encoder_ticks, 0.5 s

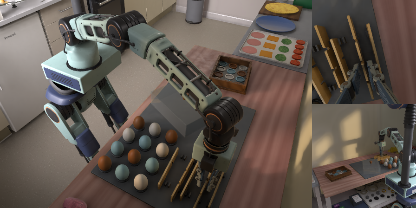R joints 20 65 2 43 -2 72 -108, 677 -228 49, 0 -1 -100, 100 -2 0, 18. Torso joints 373. Base. Camera 737 -642 720, -36 65 -67, 87 49 0
2274,2793,2066,2535,2026,2862,822,18,373,0,0,2048

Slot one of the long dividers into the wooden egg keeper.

2274,2796,2066,2536,2026,2858,823,0,373,0,0,2048
